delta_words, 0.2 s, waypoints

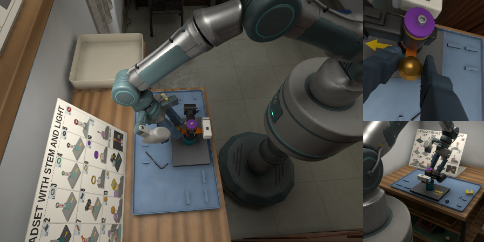R 9 678 322, 56 81 -15, -8 -13 -99, 34. Camera 801, 3 88 48, 100 -3 0

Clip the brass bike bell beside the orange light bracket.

R right 1 down 2 tipaway 0 close 11
